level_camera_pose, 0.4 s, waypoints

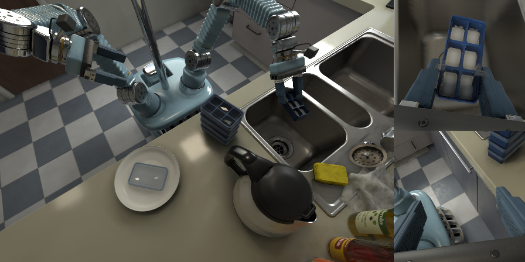R -241 346 398, 76 63 16, 21 0 -98, 92. L 281 502 391, 21 72 -66, -95 -1 -31, 51. Camera 1368, -6 88 48, 100 7 0
R440587349576563516521500402092 L570626348521572434405499469051

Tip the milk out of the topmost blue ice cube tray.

L575634333521572433405500469047
